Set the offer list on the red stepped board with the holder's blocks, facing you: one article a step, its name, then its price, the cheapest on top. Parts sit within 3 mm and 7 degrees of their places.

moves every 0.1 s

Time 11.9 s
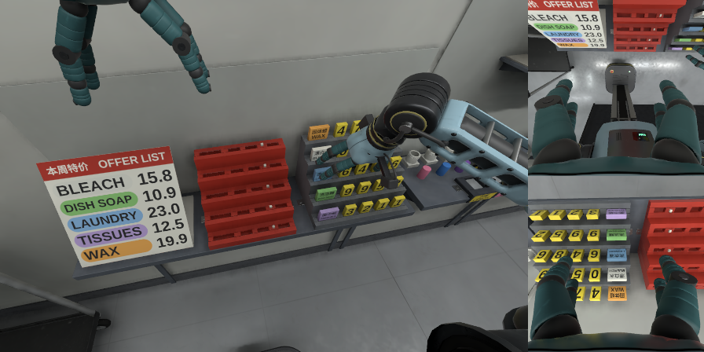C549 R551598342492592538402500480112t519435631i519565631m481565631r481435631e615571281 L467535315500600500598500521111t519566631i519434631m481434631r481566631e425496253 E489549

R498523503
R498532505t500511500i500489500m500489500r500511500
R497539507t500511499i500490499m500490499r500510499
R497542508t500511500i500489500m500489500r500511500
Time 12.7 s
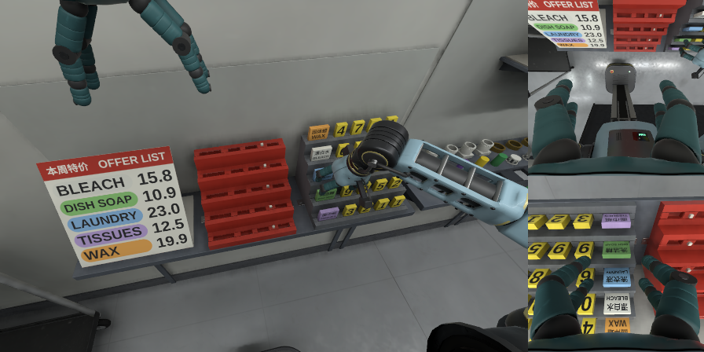C549 R550623348492592538402500480060t519462631i519538631m481538631r481462631e613578279 L467535315500600500598500521111t519566631i519434631m481434631r481566631e425496253 E489549

R498531506t500512499i500483498m500483498r500517498
R498522504t500497500i500503500m500503500r500497500
Rt500498500
hold
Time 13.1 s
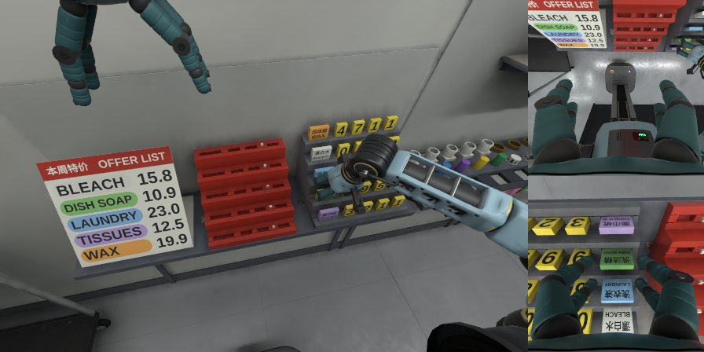C549 R549630349492592538402500480057t519463631i519536631m481536631r481464631e612582279 L467535315500600500598500521111t519566631i519434631m481434631r481566631e425496253 E489549

R499501499
Rt500499500
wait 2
R499502499
R499506498
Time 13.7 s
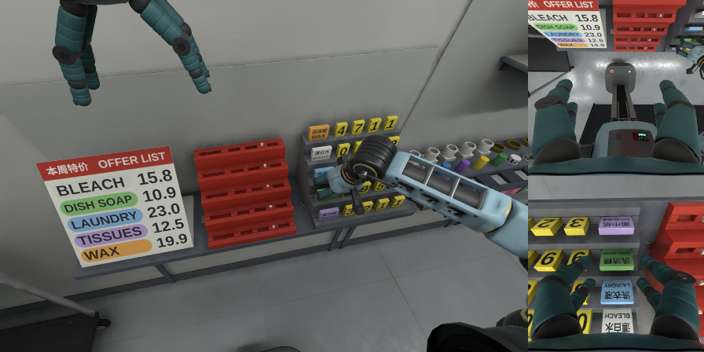C549 R549630349492592538402500480062t519461631i519539631m481539631r481461631e612582279 L467535315500600500598500521111t519566631i519434631m481434631r481566631e425496253 E489549

R499512498
R499516497
R499517498
R499515498
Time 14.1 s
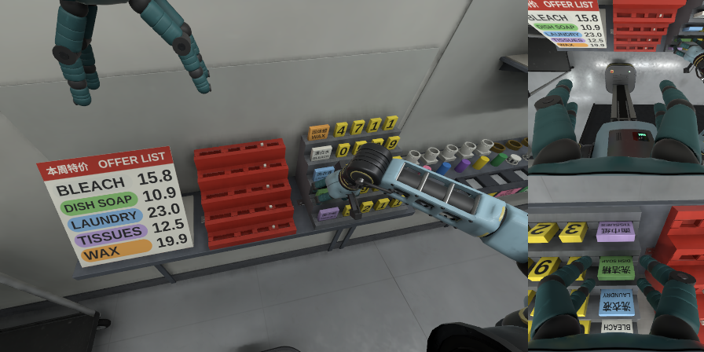C549 R549636349492592538402500480062t519461631i519539631m481539631r481461631e612583278 L467535315500600500598500521111t519566631i519434631m481434631r481566631e425496253 E489549

R499511498
R500508498
hold
hold
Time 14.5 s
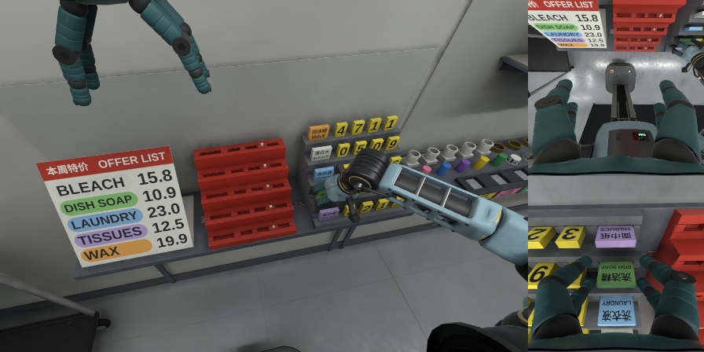C549 R549638349492592538402500480062t519461631i519539631m481539631r481461631e611584278 L467535315500600500598500521111t519566631i519434631m481434631r481566631e425496253 E489549

hold
hold
R499499499m500494500r500506500
hold
Rm500494500r500506500
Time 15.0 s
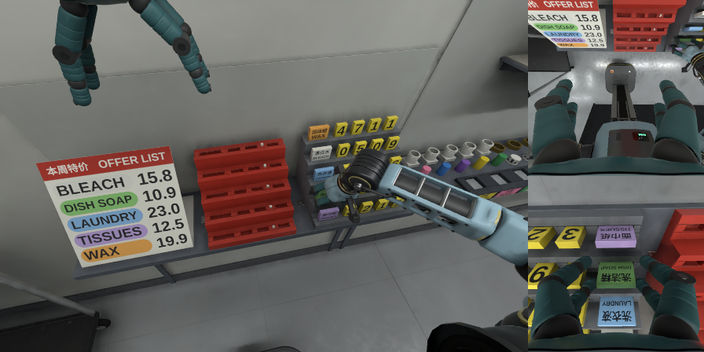C549 R549638349492592538402500480062t519461631i519539631m481536631r481464631e611584278 L467535315500600500598500521111t519566631i519434631m481434631r481566631e425496253 E489549

Rm500496500r500505500
Rm500493499r500507499
Rm500490499r500510499
Rm500488498r500512498
Rm500486498r500513498
Rm500485498r500514498
Rr500515498
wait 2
R500494499
R500487499
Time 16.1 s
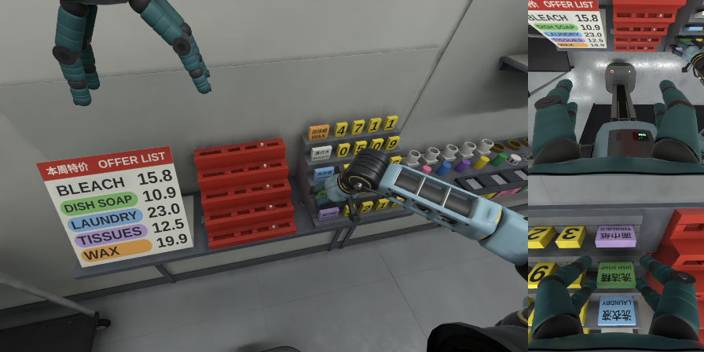C549 R549638349492592538402500480062t519461631i519539631m481535631r481466631e611584278 L467535315500600500598500521111t519566631i519434631m481434631r481566631e425496253 E489549

R500475496
R499464492
R495458485
R488456480500499500500
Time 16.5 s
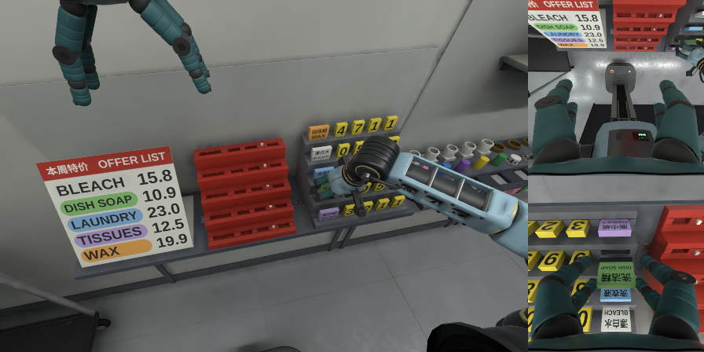C549 R549627346492592538402500480063t519461631i519539631m481535631r481466631e613581278 L467535315500600500598500521111t519566631i519434631m481434631r481566631e425496253 E489549

R472461485e487502518
R455466494e469515532
R442470503e452522543
R435472508e443519546
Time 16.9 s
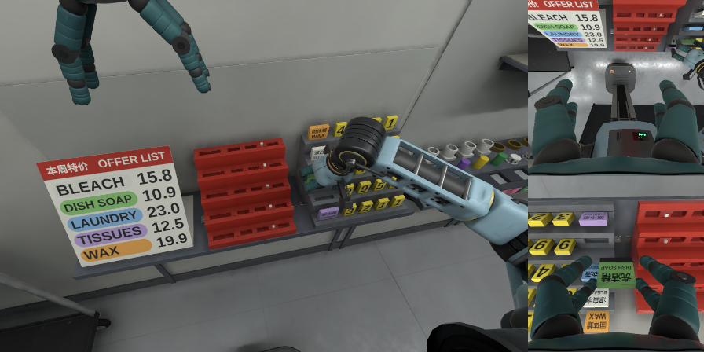C549 R535616345492592538402500480063t519461631i519539631m481535631r481466631e606584286 L467534315500600500598500521111t519566631i519434631m481434631r481566631e425496253 E489549

R433472510
R432473510
R432473509
R433473509
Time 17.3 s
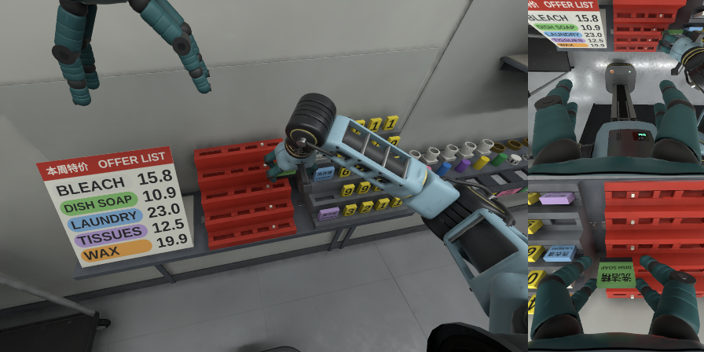C549 R514608348492592537402500480063t519461631i519539631m481535631r481466631e586587300 L467535315500600500598500521111t519566631i519434631m481434631r481566631e425495252 E489549

R433473509
R433473510e439475527
R433473510e440470522
R434473511e439469516
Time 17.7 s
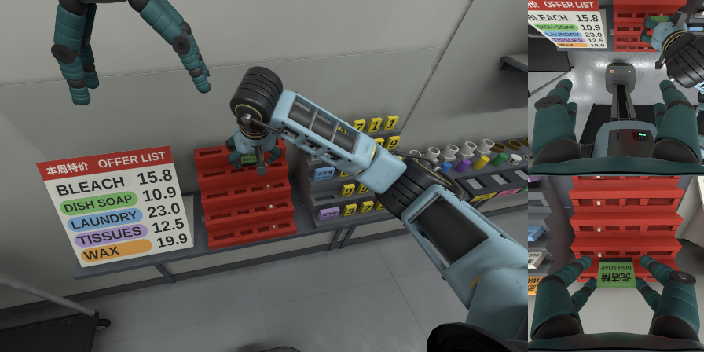C549 R492599352493592537402501480063t519461631i519539631m481535631r481466631e565580309 L467534315500600500598500521111t519566631i519434631m481434631r481566631e425495252 E489549

R434474511e436470509
R435476512e437469503
R441484517
R450495523
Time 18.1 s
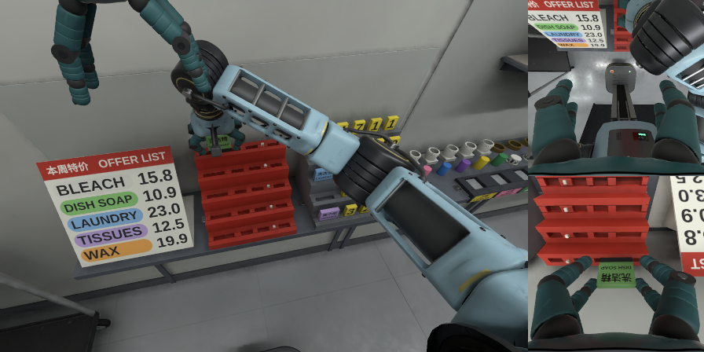C549 R472593357493593537402501480063t519461631i519539631m481535631r481466631e545570311 L467535315500600500598500521111t519566631i519434631m481434631r481566631e426495252 E489549

R465509524
R480519521
R492521515
R498518508
